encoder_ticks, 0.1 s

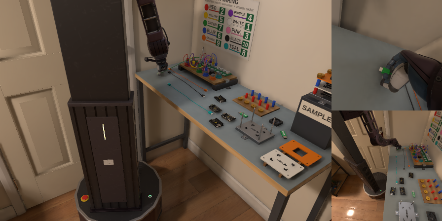R joints -8 15 -2 78 5 -33 16, 392 -258 805, 2 0 -100, 98 -17 2, 1, tips 14 28 90, 16 46 91, 5 36 54, -8 34 49, -18 33 44. Torso joints 886. Base. Camera -1058 -228 1446, 85 -4 -53, -4 -100 1
1953,2218,2025,2941,2108,1674,2226,1,14,28,90,16,46,91,5,36,54,-8,34,49,-18,33,44,886,0,0,2048

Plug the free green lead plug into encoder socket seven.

1874,2290,1988,3028,2178,1730,2191,1,17,44,81,19,31,81,5,38,53,-8,35,47,-18,34,43,886,0,0,2048
